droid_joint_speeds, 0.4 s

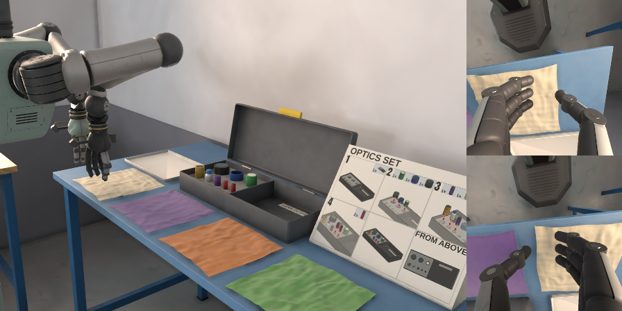R joints 102 11 -112 131 -67 -3 122, 310 -32 92, -1 0 -100, 8 100 0, 39, tips 0 -31 145, 23 26 146, 0 26 146, -23 26 146. L joints 105 36 -118 139 -68 -6 82, 336 157 98, 0 -1 -100, 29 96 -1, 36, tips 0 27 145, 23 -26 146, 0 -26 147, -23 -26 147. Torso joints 788. Base. Camera -426 -1441 647, 66 69 -30, 73 -69 2

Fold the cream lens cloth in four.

[-0.10, -0.08, -0.06, -0.08, 0.02, -0.10, -0.01, 0.79, 0.000, 0.020, -0.005, 0.000, -0.003, -0.001, 0.000, -0.003, -0.001, 0.000, -0.003, -0.001, -0.13, -0.01, -0.05, -0.02, 0.00, -0.15, 0.42, 0.72, 0.000, 0.000, 0.000, 0.000, 0.000, 0.000, 0.000, 0.000, 0.000, 0.000, 0.000, 0.000, 0.000, 0.000, 0.000, 0.000]
